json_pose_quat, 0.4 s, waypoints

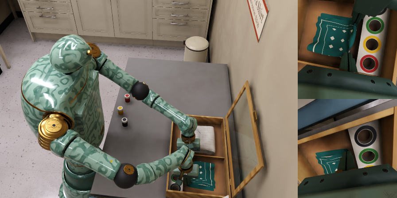R 594 -169 34, 16 -3 -99, -99 6 -16, 2. L 601 -55 33, 14 -41 -90, -99 4 -17, 2. Base. Camera 501 -816 1261, -9 69 -72, 99 12 -1
{"right": {"position": [0.594, -0.169, 0.034], "rotation": [0.045, -0.684, 0.725, -0.067], "gripper": 0.002}, "left": {"position": [0.601, -0.055, 0.033], "rotation": [0.092, 0.663, -0.716, 0.201], "gripper": 0.002}, "base": [0.000, 0.000, 0.000]}

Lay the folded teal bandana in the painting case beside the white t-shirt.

{"right": {"rotation": [0.045, -0.683, 0.726, -0.066], "gripper": 0.017}, "left": {"position": [0.602, -0.055, 0.033], "rotation": [0.093, 0.663, -0.716, 0.200], "gripper": 0.012}}
